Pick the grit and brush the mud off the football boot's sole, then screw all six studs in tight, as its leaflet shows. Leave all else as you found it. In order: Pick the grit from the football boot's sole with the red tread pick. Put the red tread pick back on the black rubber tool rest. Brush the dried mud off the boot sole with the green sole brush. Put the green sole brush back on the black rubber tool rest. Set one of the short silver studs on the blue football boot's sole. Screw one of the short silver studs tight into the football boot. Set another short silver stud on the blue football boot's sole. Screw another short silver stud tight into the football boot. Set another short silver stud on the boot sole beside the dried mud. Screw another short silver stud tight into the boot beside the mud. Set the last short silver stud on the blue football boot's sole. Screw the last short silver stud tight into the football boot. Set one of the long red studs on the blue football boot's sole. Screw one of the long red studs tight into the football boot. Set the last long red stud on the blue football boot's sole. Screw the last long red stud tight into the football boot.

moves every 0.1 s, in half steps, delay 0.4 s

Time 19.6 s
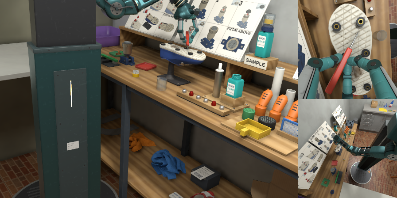C522 R551574617511598484401511503006t500480654i506504649m494503649e471541602

R499500507
R516500487
R526500474
R527502473
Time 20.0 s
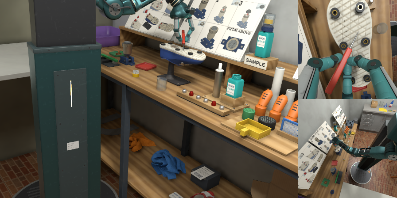C522 R547574624511598484401511503006t500480654i506504649m494503649e468542605

R526500474
R522500479
R507500495
R487502516
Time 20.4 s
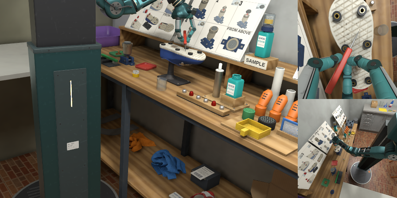C522 R550575621511598484401511503006t500480654i506504649m494503649e469541605

R476502527
R475502528
R477500528
R480500528
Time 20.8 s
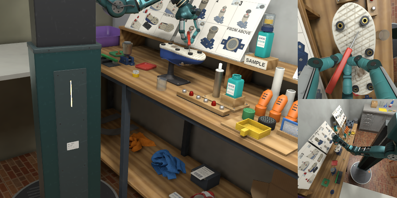C522 R553575619511598484401511503006t500480654i506504649m494503649e472539603

R497500523
R514500521
R524500522
R525500517
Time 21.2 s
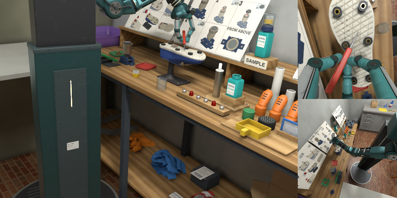C522 R548575625511598484401511503006t500480654i506504649m494503649e469541605

R524500502
R524500483
R523502472
R522500469
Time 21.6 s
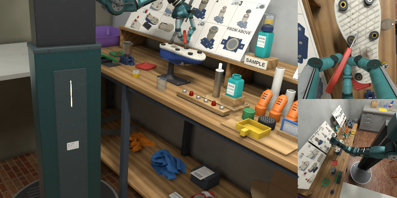C522 R551575629511598484401511503006t500480654i506504649m494503649e470538608

R522500469
R520502475
R505502497
R488502518
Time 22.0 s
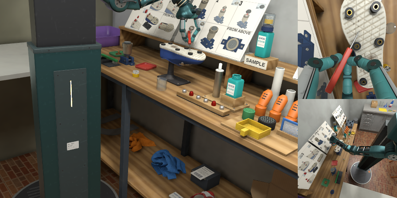C522 R556575626511598484401511503006t500480654i506504649m494503649e474534608

R481500531
R479500532
R479500532
R483502525
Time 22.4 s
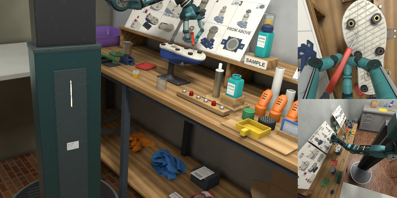C522 R558575623511598484401511503006t500480654i506504649m494503649e476533605

R498500506
R514500488
R524500476
R527500473
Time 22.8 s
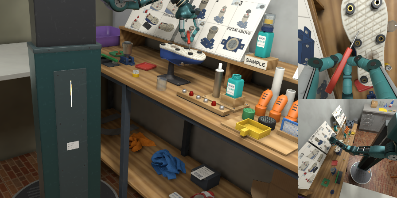C522 R554575630511598484401511503006t500480654i506504649m494503649e473534609

R527502473
R524502476
R515500484
hold
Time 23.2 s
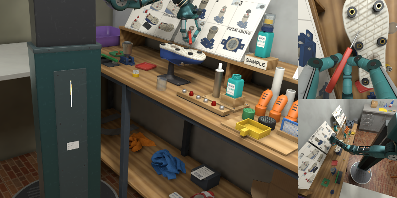C522 R557575627511598484401511503006t500480654i506504649m494503649e475533608

hold
hold
R490500512
R481502523
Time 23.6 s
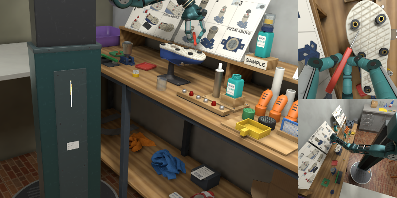C522 R561575623510598484401511503006t500480654i506504649m494503649e477530606

R476502530
R476500527
R477500528
R480500525
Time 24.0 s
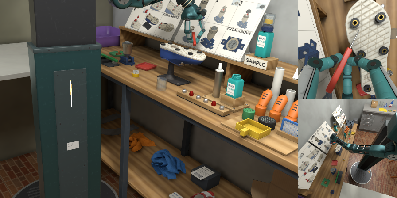C522 R560575625511598484401511503006t500480654i506504649m494503649e477531606

R486490517
R492478504
R489468491492500504500
R479464481481502505500
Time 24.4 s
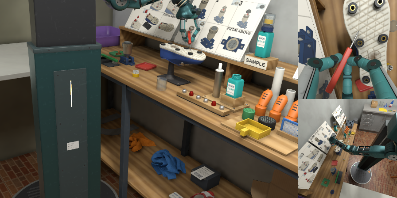C522 R554576631511598484401511503006t500480654i506504649m494503649e473533610

R468472469468502508500
R457490461460504512500
R453500457456504513500
R454502458457504512500
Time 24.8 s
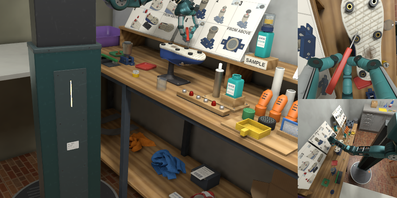C522 R552570630509597478401510502006t500480654i506504649m495503649e473532611

R463502466465502508500
R476500476477502507500
R487500487488500503500
R495500496
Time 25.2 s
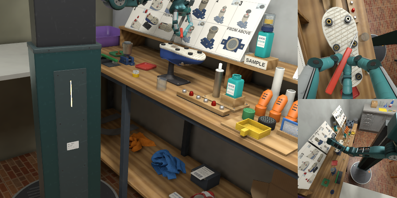C522 R542568621501587451400503503006t500480654i506504649m495503649e470534614

R498500499499500502500
hold
R500500500
hold
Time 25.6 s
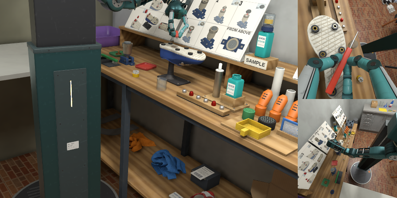C522 R539568617498581441400500503006t500480654i506504649m495503649e469535615

R499500502501500498500
R485500509505498494500
R467500519507494488500
R436500536510490485500
R413500551511486483500
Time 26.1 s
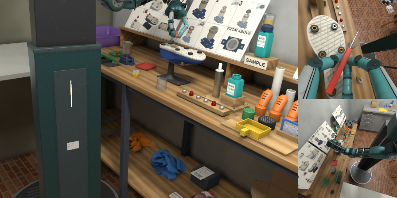C522 R539568617498581441400500503006t500480654i506504649m495503649e469535615

R402502558511484486500
R400502558510484490500
R402504558508482493500
R402506558507482495500
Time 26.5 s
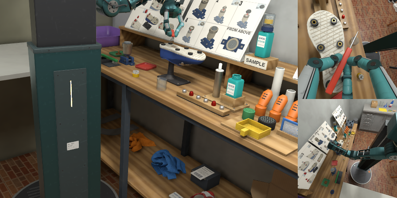C522 R532568621506584446400507500006t500480654i506504649m495503649e461543615

R401508559507482495500
R401512559505482497500
R404520559503480500500
R407528556500480500500
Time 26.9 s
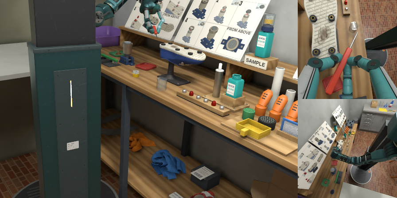C522 R512569634520586454402517488006t500480654i506504649m495503649e445554615

R408538554500480500500
R411546554499480502500
R414554549497480500500
R417560549494480501500
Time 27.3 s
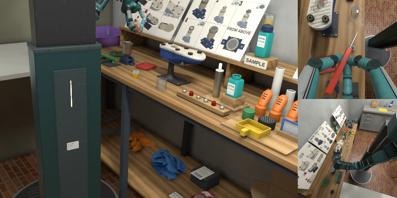C522 R492571646529587461405520475006t500480654i506504649m495503649e432559615

R420568546493480502500
R422570546493480502500
R424574544492480501500
R428576545490480500500
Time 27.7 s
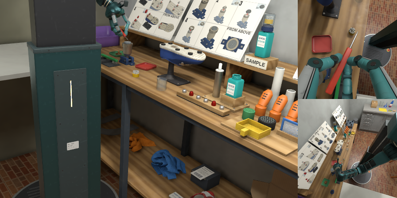C522 R474581658535587464410520461006t500480654i506504649m495503649e421562614

R440578539487480497500
R452578534484482497500
R471570520486486499500
R486556512490492500500
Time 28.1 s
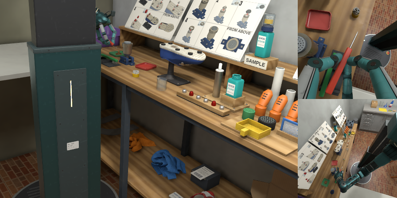C522 R456597668541584464418517445006t500480654i506504649m495503649e412562615

R497540503
R500526500
R500514500
R500508500
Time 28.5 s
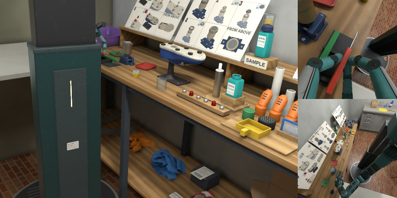C522 R447611674547579460425512435006t500480654i506504649m495503649e409559620

hold
hold
hold
Rt500492498i505503502m495503502
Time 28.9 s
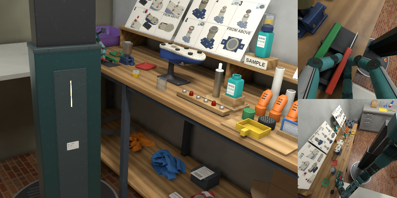C522 R447617674547578459425511434006t500480654i506504649m495503649e409557623

Rt500489496i508505503m492505503
Rt500489496i507504503m490506504
Rt500484498i501501501m498501501
Rt500493502i497499501m503499501
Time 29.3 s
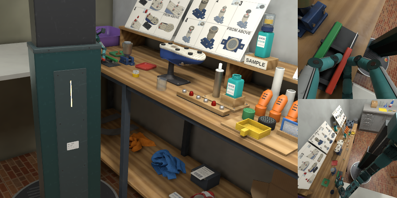C522 R447618675547579460425511434007t500479654i506504649m494504649e409557623

Rt500499503i497498500m506497500
Rt500504502m503498500
Rt500504501i499499500
Rt500502500
